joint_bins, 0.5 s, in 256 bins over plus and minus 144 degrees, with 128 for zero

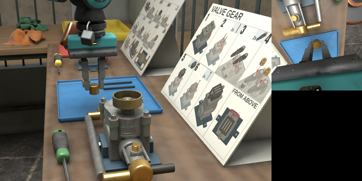R joints -27 -14 118 0 76 -66, 453 204 94, 0 0 -100, -100 -5 0, 24. Camera 395 -604 373, 19 92 -35, 98 -20 0

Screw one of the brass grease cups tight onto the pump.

134 128 127 128 129 77 1
